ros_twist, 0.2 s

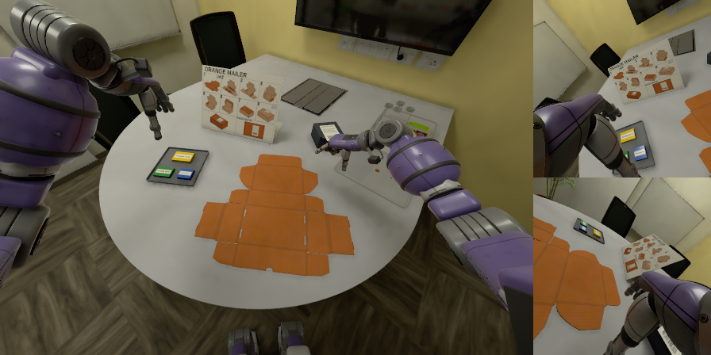R 576 -297 873, 14 6 -99, 70 70 14, 71, tips 15 -12 123, 15 105 124, 6 43 75, -10 40 66. L 561 215 1091, 0 0 -100, -100 0 0, 96, tips 15 12 123, 21 -106 124, 4 -106 125, -12 -107 122. Base. Head -6 52. Camera 136 -8 1362, 61 -6 -79, -11 -99 0

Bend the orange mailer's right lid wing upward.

right_twist: {linear: {x: -0.030, y: -0.004, z: 0.001}, angular: {x: 0.10, y: 0.09, z: 0.04}}
right_gripper: {position: 0.072}
right_thumb: {thumb_x: 0.000, thumb_y: 0.000, thumb_z: 0.000}
right_index: {index_x: 0.000, index_y: 0.000, index_z: 0.000}
right_middle: {middle_x: 0.000, middle_y: 0.000, middle_z: 0.000}
right_ring: {ring_x: 0.000, ring_y: 0.000, ring_z: 0.000}
left_twist: {linear: {x: 0.000, y: 0.000, z: 0.000}, angular: {x: 0.00, y: 0.00, z: 0.00}}
left_gripper: {position: 0.096}
left_thumb: {thumb_x: 0.000, thumb_y: 0.000, thumb_z: 0.000}
left_index: {index_x: 0.000, index_y: 0.000, index_z: 0.000}
left_middle: {middle_x: 0.000, middle_y: 0.000, middle_z: 0.000}
left_ring: {ring_x: 0.000, ring_y: 0.000, ring_z: 0.000}
cmd_vel: {linear: {x: 0.000, y: 0.000}, angular: {z: 0.00}}
head: {pan: 0.00, tilt: 0.00}
